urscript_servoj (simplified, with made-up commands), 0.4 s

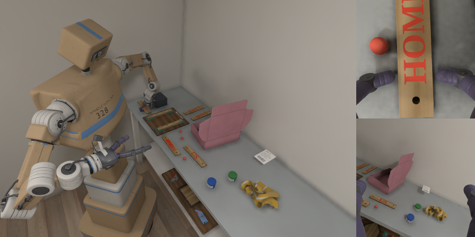R joints 7 55 34 128 -59 26 152, 370 -260 486, 51 86 -7, 83 -46 33, 126, tips 0 -74 146, 0 74 147. L joints 12 83 -74 104 -53 -31 -25, 37 572 3, -30 28 -91, 69 73 0, 49, tips 0 33 131, 0 -32 131. Torso joints 599. Base. Camera 655 -760 1030, -20 77 -61, 96 27 3
right: servoj([0.1171, 0.9637, 0.5850, 2.2345, -1.0337, 0.4620, 2.6462])
right: rq_move(0)
right: set_thumb([0.000, -0.074, 0.146])
right: set_index([0.000, 0.074, 0.147])
left: servoj([0.2175, 1.4420, -1.2855, 1.8071, -0.9293, -0.5457, -0.4359])
left: rq_move(157)
left: set_thumb([0.000, 0.033, 0.131])
left: set_index([0.000, -0.032, 0.131])
set_torso([0.599])
set_base([0.000, 0.000, 0.0000])

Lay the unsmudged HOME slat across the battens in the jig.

left: servoj([0.2152, 1.4401, -1.2869, 1.8039, -0.9230, -0.5472, -0.4393])
left: rq_move(174)
left: set_thumb([0.000, 0.029, 0.130])
left: set_index([0.000, -0.027, 0.130])
